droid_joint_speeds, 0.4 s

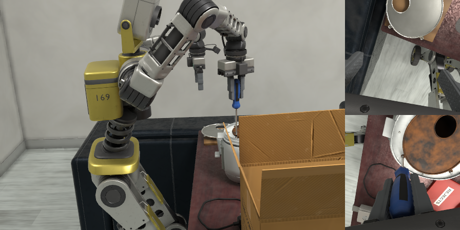R joints 143 17 -128 108 -42 68 129, 364 -67 321, -3 -3 -100, 92 38 -3, 24. L joints 132 98 -120 128 93 -103 31, 287 391 241, 0 0 -100, 0 -100 0, 110. Torso joints 396. Base. Camera 97 -1621 817, 3 94 -33, 100 -6 -7

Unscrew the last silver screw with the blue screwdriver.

[0.04, 0.17, 0.05, 0.22, -0.17, -0.12, -0.24, 1.00, 0.00, 0.00, 0.00, 0.00, 0.00, 0.00, 0.00, 0.00, 0.000, 0.000, 0.000, 0.000]
